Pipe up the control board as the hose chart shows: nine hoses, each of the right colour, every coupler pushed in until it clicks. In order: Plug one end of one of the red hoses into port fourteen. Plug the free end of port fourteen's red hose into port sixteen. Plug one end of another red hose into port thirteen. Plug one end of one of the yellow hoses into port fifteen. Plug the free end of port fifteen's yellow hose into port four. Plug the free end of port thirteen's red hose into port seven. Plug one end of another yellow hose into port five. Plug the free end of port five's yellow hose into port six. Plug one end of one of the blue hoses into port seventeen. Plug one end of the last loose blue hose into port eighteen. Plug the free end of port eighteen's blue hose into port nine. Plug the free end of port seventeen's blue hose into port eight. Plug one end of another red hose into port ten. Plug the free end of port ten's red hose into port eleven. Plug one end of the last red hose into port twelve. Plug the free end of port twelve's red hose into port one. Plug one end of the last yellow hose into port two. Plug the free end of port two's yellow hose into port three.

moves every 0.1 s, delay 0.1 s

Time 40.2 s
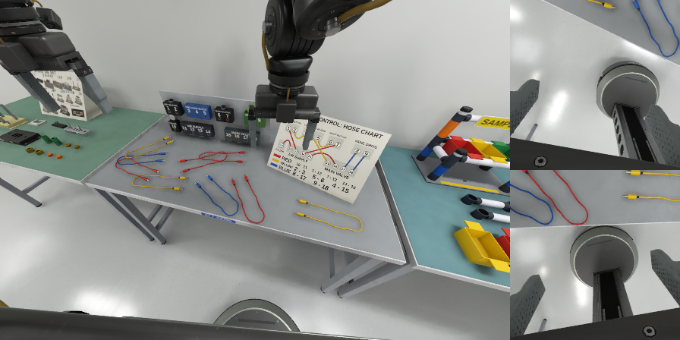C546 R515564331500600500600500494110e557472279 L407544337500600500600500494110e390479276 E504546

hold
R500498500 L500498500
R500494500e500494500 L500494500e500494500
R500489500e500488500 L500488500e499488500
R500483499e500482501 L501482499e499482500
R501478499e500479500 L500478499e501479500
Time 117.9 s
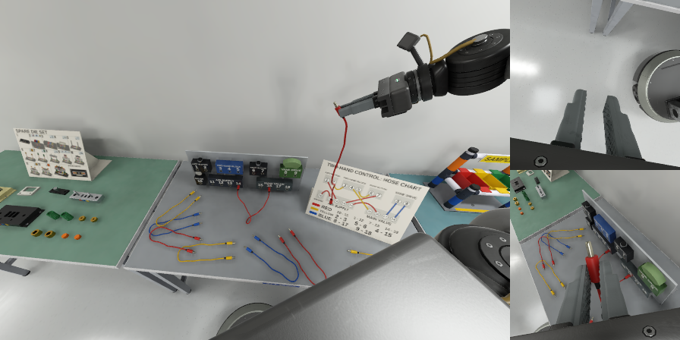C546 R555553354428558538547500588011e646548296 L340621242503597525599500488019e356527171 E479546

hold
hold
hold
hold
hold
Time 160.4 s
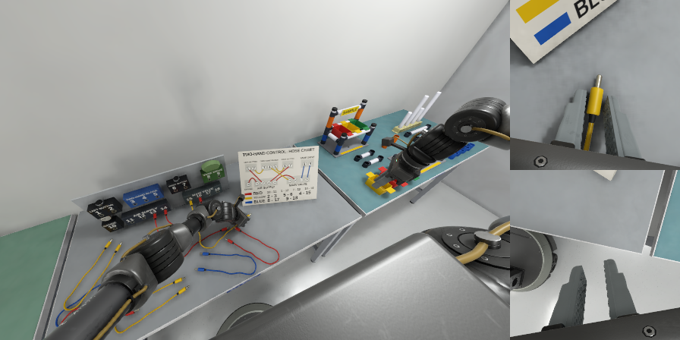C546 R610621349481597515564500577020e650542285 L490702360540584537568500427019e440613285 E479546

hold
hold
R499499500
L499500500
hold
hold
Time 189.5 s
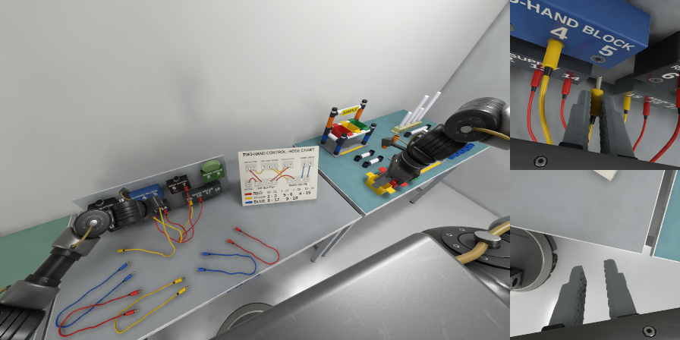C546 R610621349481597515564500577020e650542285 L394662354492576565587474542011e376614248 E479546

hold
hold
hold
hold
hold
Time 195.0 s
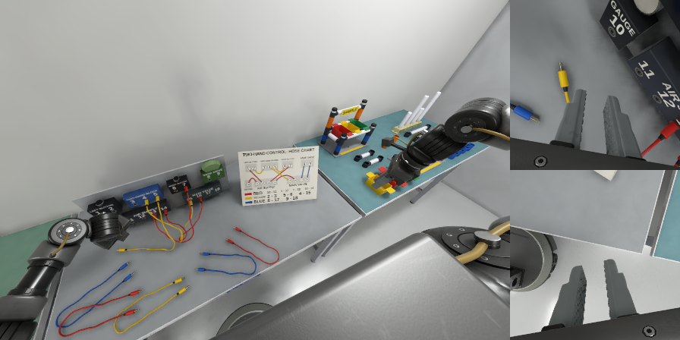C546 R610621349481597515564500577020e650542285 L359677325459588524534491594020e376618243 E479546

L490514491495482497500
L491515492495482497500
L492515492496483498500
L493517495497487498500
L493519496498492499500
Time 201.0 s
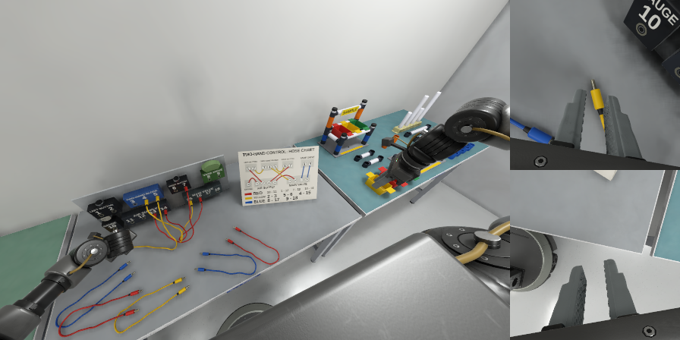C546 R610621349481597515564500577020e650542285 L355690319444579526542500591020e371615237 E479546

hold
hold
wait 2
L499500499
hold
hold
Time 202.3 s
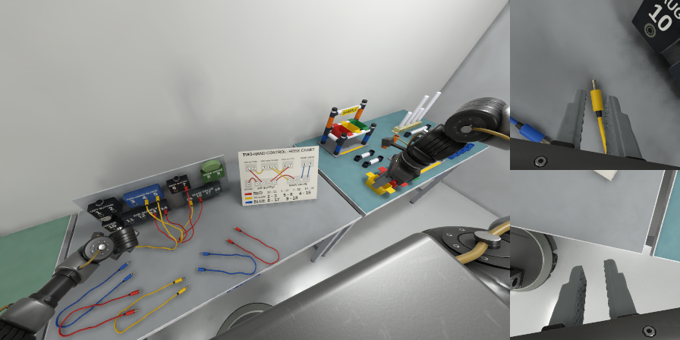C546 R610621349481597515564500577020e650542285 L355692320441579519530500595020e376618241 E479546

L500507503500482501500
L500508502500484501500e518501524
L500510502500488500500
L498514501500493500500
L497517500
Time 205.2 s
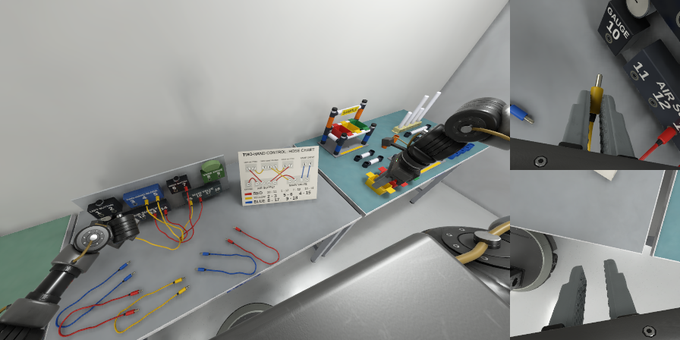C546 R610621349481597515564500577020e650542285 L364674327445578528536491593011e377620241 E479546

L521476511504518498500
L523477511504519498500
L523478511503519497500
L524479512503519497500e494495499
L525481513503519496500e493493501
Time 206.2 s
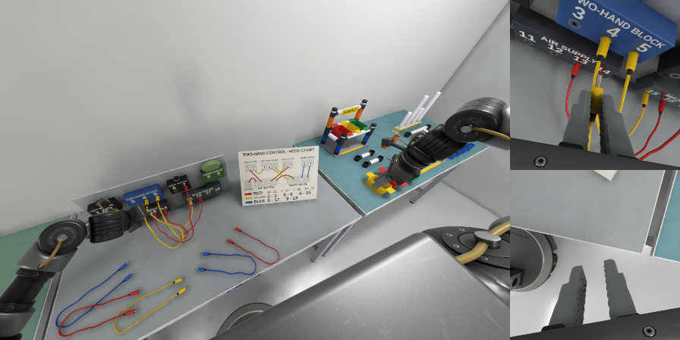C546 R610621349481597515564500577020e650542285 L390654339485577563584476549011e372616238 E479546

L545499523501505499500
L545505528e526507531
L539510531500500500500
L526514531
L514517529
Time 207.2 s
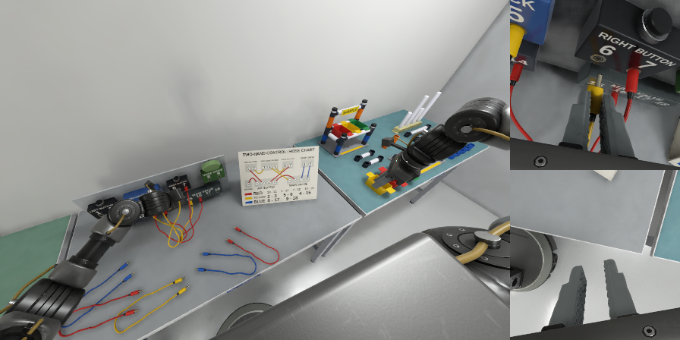C546 R610621349481597515564500577020e650542285 L413662363492576564587474542011e388618259 E479546

hold
hold
L496500502499500500500
L493499504498501499500
L493499506
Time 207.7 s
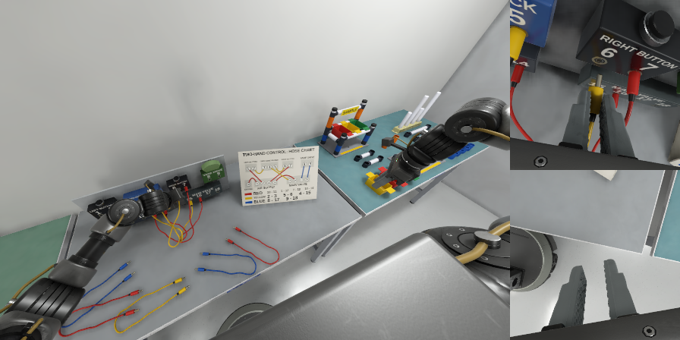C546 R610621349481597515564500577020e650542285 L412662363492577564587475542011e388617259 E479546

L496501506
L497501506
L497500505
L497500505
L497500505
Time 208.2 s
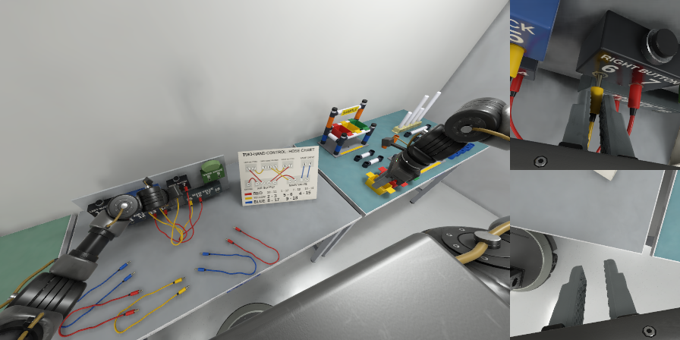C546 R610621349481597515564500577020e650542285 L409662366493577563587474542011e388616262 E479546

L497500505
hold
hold
hold
L497501507501499500500
L494501511501499501500
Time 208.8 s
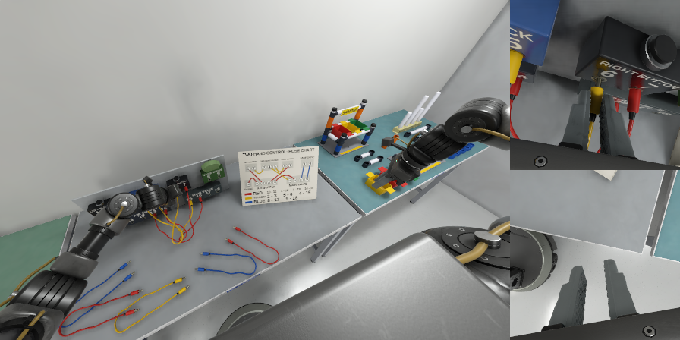C546 R610621349481597515564500577020e650542285 L409662368493577563587474542011e388615263 E479546

L494501513501499501500
L493501514
L493501513502499500500
L495501509
L498501504
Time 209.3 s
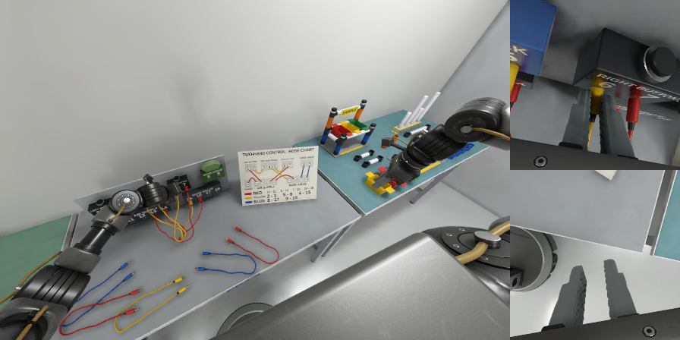C546 R610621349481597516564500577020e649542286 L407662371492577563587475542011e389614266 E479546

L500500499501499500500e496500497
L501500498500500500500
L501500498
hold
hold
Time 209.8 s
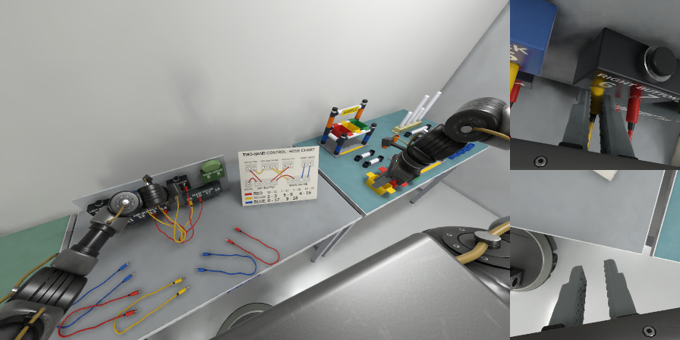C546 R610621349481597515564500577020e650542284 L408662369492577563587474542011e388614264 E479546

hold
R489503500501498501500 L501500498500500500510
R477507499502495502500 L501499497500500500509
R466511499503492504500 L499492493
R460513499504490506500 L496484490
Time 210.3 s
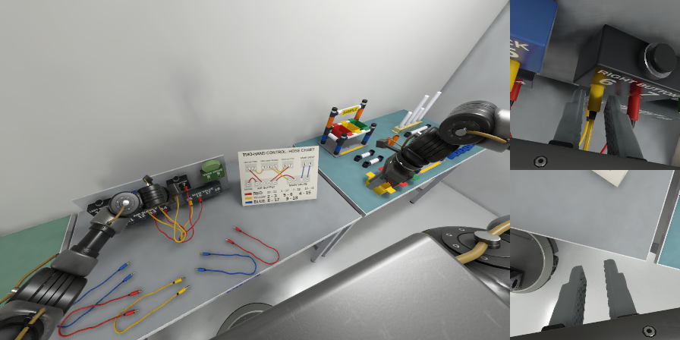C546 R604623349478596516560500580020e649543286 L408662369492577563587475542021e388614264 E479546

R453516500504488507500 L492478484
R449518500504488507500 L487475479
R446519501504488506500 L481474472
R446519500503489506500 L475475467e477493480
R446519499503490506500 L469477463
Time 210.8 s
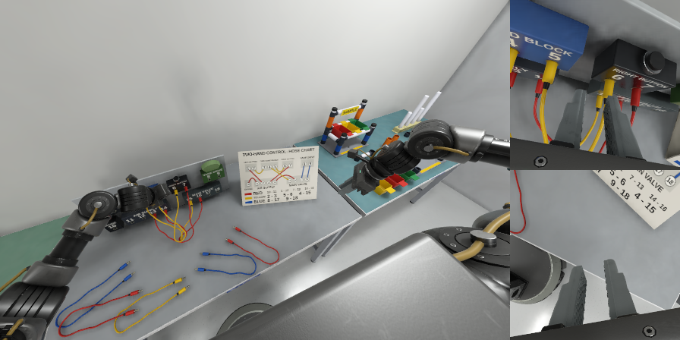C546 R578632349464592516542500591020e647550295 L402650358492577564587474542020e382614258 E479546

R447518499503490506500 L466480461
R447519498502490506500 L464485460499500499500
R447519497502491506500 L463487460e465479464
R447520496502491506500 L462489460e464476459
R447519494502491506500 L462490459e469478456
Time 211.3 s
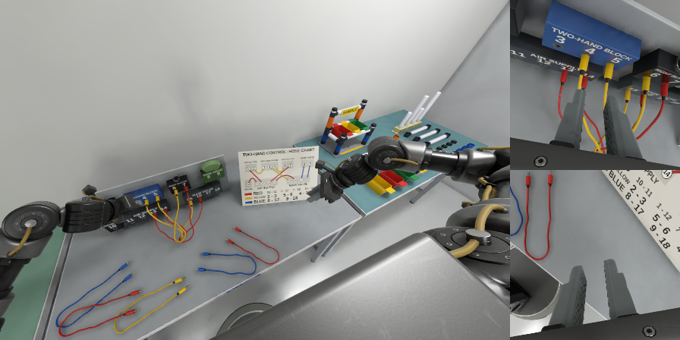C546 R551642348452587513526500597020e638565310 L384641338492577564587474542020e367608242 E479546

R449519492501492505500 L464491458499502500500
R449519491501492505500 L465490457498503500500
R448520490501492505500e469530522 L468490455496505501500
R449520488501493505500 L470490454495507501500
R449519487501493505500 L471490453494509501500
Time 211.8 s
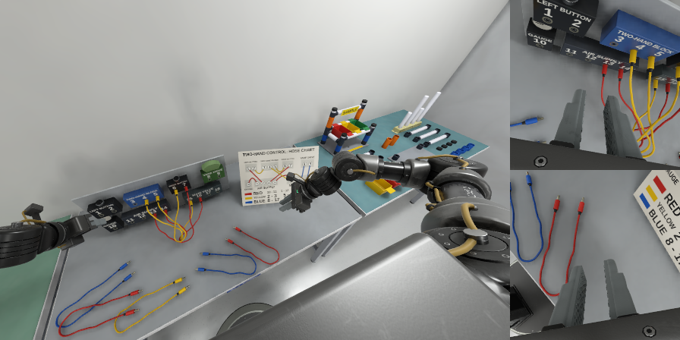C546 R524652344443582506511500599020e624582322 L367635316495579561589476538020e354597219 E479546

R450519485500494504500 L472490451493510501500
R451519483500496502500 L475490450493510502500
R451520482500497502500 L477490449492510502500
R452519482 L480490449492511502500
R452519480 L481490447492511502500
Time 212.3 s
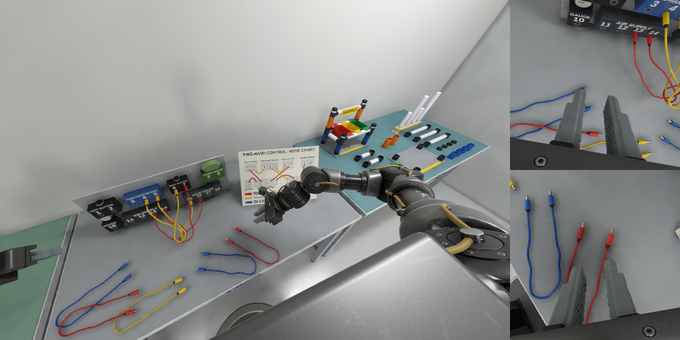C546 R498663335438579501503501600020e605598329 L354630290502586551595483525020e348578197 E479546

R453519479e456525504 L483490446492511503500
R453520479 L484489445492511504500
R454520479 L485489446492512504500
R454521479 L486489446491513504500
R456523480 L487490449491513505500
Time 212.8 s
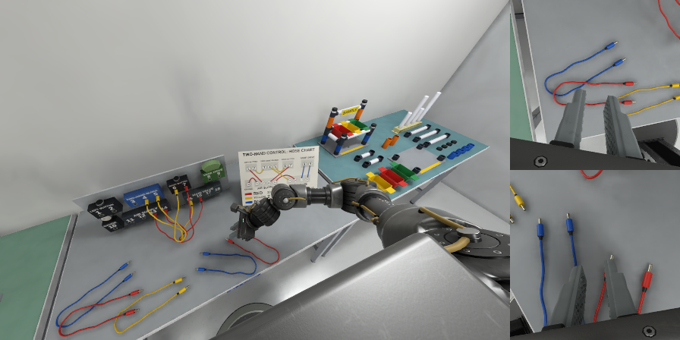C546 R474673325438579501503501600020e582612330 L345625262505593537599492506020e349541180 E479546

R457523481 L487491454492513506500
R461524482 L489492461493511505500
R466524485 L492493470494508503500
R475524490e474511489 L496495483497504502500
R484522494
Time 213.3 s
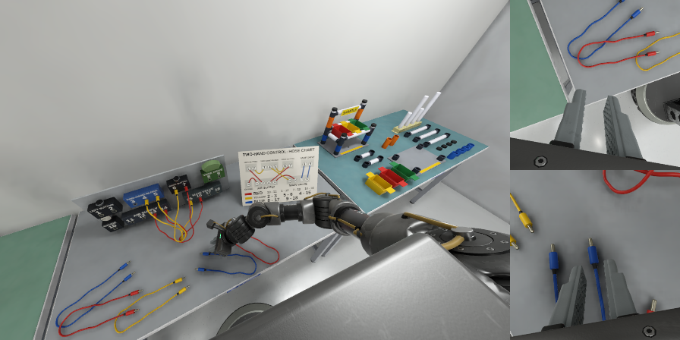C546 R453686316438579501503501600020e561623323 L340621242504597525599499488020e357521176 E479546

R493513498
hold
R500500501
hold
hold
R496508500
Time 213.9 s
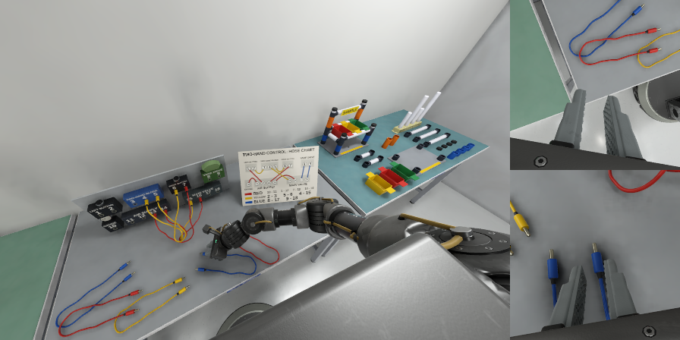C546 R450690315438579501503500600020e556625321 L340621242503597525599500488020e357520175 E479546

R492516501
R491520500501500499500
R493519500
R496517499
R498513500
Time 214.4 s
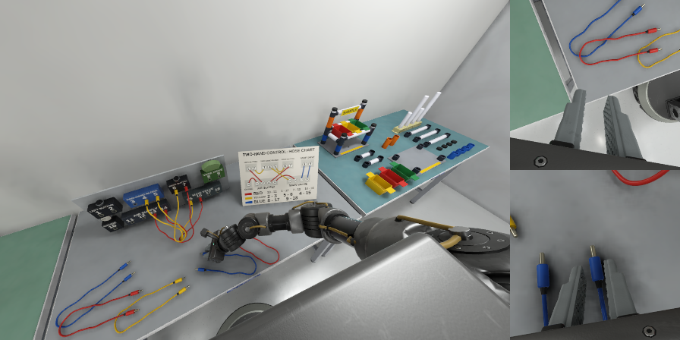C546 R447699315439579502503500600020e552627318 L340621242503597525599500488020e357520175 E479546

R499508500
R499504501
hold
R500500500
R500500500500500500480
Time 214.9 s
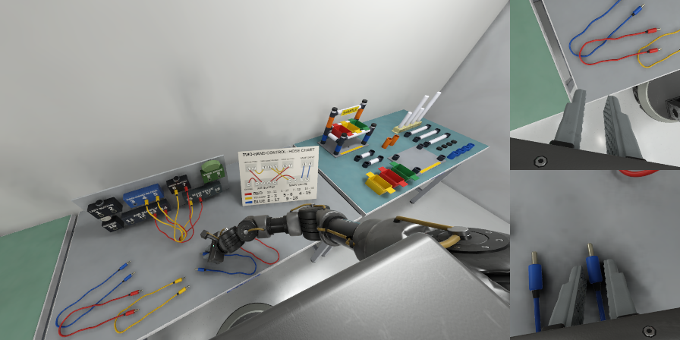C546 R446702315439579502503500600020e550628316 L340621242503597525599500488020e357520175 E479546

hold
hold
hold
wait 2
R500492500
R500482501
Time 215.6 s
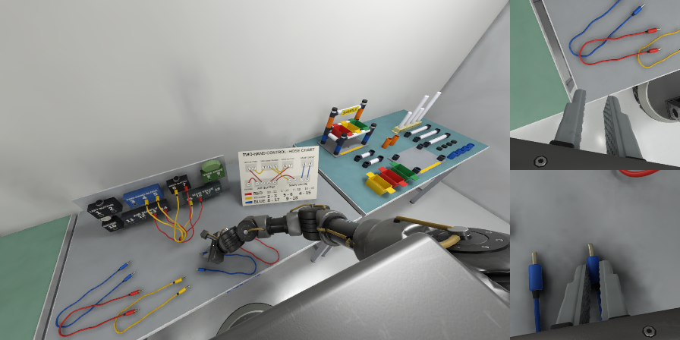C546 R446702315439579502503500600011e550628316 L340621242503597525599500488020e357520175 E479546

R500473505499502500500e505491512
R501469508499504500500e505490513
R501471514498508500500e506492510
R501474520497513501500e505495506
R501481525496517501500
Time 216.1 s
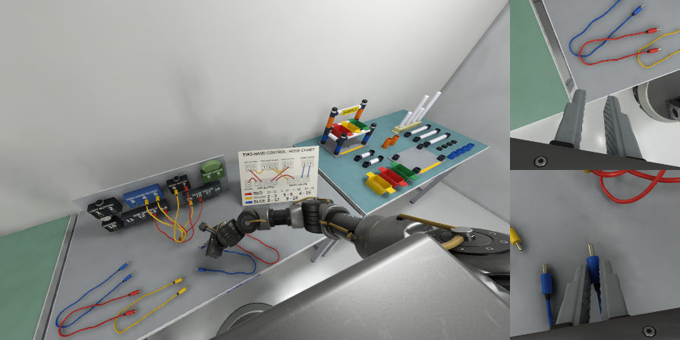C546 R446689318439579505509501600011e552625321 L340621242503597525599500488020e357520175 E479546

R502487530496519501500
R502493532496518501500
R502496533496518502500
R502497532496519502500
R503497531496519502500
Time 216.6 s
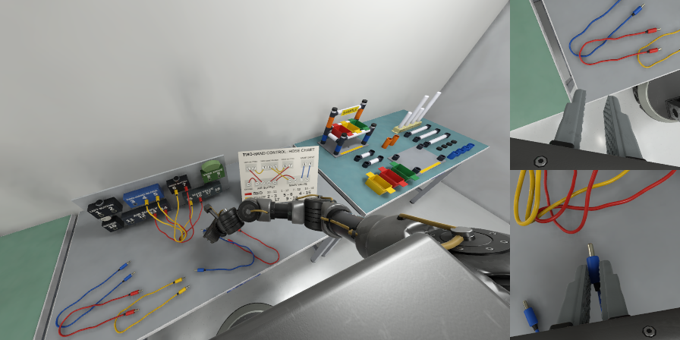C546 R447683333441579518539509592011e553624321 L340621242503597525599500488020e357520175 E479546

R502497531497518502500
R502497531497518503500e496499500
R502497531497518503500e496499501
R502497532497518503500e494500500
R501499533497519503500e491500499
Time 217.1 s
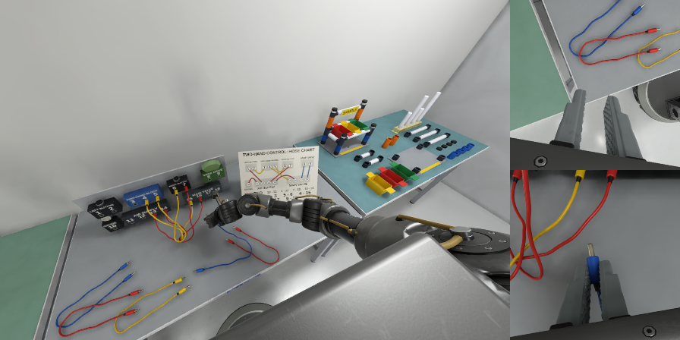C546 R448681350446578531566517573011e552625321 L340621242503597525599500488020e357520175 E479546

R500501534498519504500
R496505534498518504500
R493509534499516503500
R490514531499512502500
R488517527500507501500
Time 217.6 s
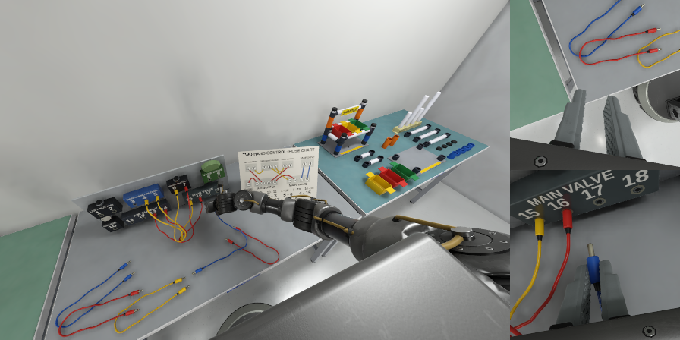C546 R446683367453577544585524548011e544624320 L340621242503597525599500488020e357520175 E479546

R488516521500503501500
R490513515
R495508508
hold
hold
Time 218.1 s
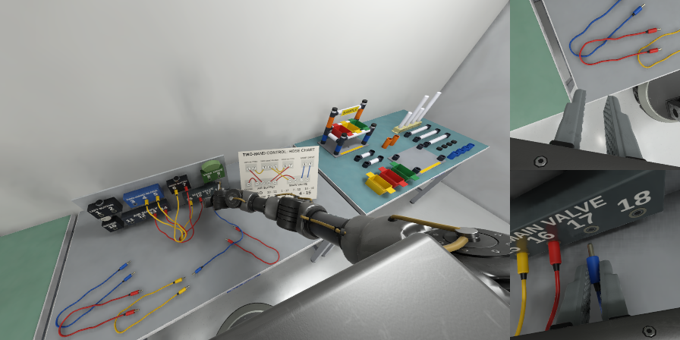C546 R442691377455576547587526542011e531621319 L340621242503597525599500488020e357520175 E479546

hold
hold
R500499504
R500499508
R499499509499499500500
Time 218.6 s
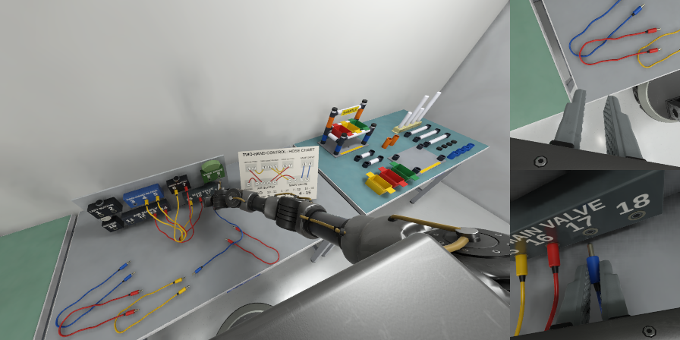C546 R442690378455576547587526542011e531621319 L340621242503597525599500488020e357520175 E479546

R498501507
R498501506500500499500
R498501505
R498500505
R498500505
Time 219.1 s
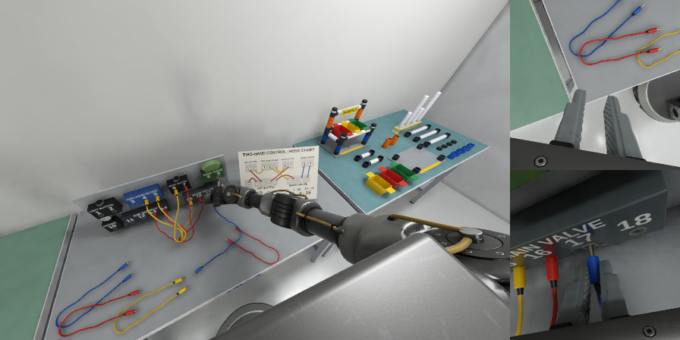C546 R441691381455577546587525542011e527618320 L340621242503597525599500488020e357520175 E479546

R498499505
hold
hold
hold
R497500507
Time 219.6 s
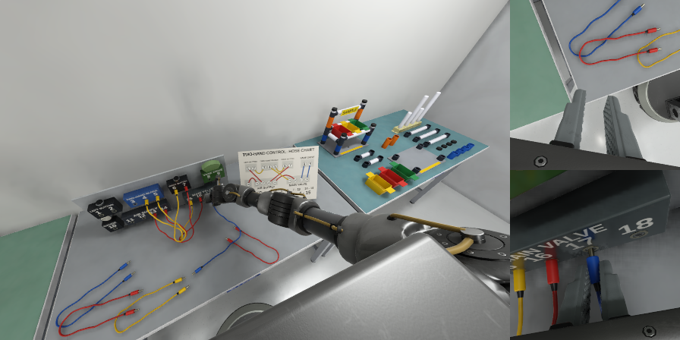C546 R440691382456577546587525542011e524617321 L340621242503597525599500488020e357520175 E479546

R495500512501501501500
R494500513502501501500
R493500514
R494500513
R496499511502501502500
